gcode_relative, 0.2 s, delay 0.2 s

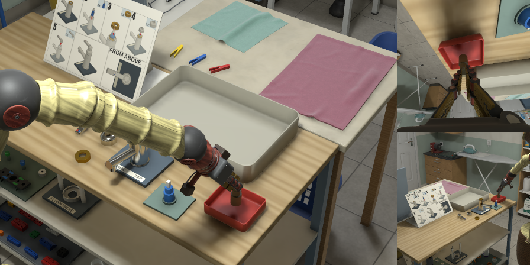R 663 -161 106, 56 1 -83, -2 100 0, 8. Camera -201 -964 1299, 51 55 -66, 73 -69 -1

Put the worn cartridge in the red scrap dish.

G91 G1 X-0.1 Y0.3 Z-6.0 A0.0 B0.0 C0.0 S0.3
